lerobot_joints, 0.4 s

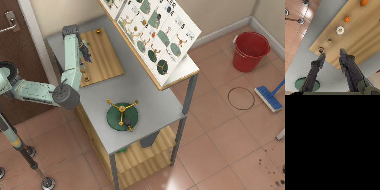R joints 66 108 -76 124 -77 94 -58, 628 -29 101, 12 -12 -99, 88 47 5, 42. Torso joints 584. Base. Camera 175 -1109 1601, 33 41 -85, 80 -60 2
{"j1.pos": 66.4, "j2.pos": 107.7, "j3.pos": -75.5, "j4.pos": 124.4, "j5.pos": -76.7, "j6.pos": 93.7, "j7.pos": -57.9, "grip.pos": 35, "t1.pos": 584.2, "forward.pos": 0.0, "left.pos": 0.0, "turn_left.pos": 0.0}

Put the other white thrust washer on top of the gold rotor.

{"j1.pos": 57.3, "j2.pos": 103.8, "j3.pos": -80.5, "j4.pos": 121.1, "j5.pos": -73.9, "j6.pos": 90.7, "j7.pos": -54.7, "grip.pos": 35, "t1.pos": 584.3, "forward.pos": 0.0, "left.pos": -0.1, "turn_left.pos": 0.0}
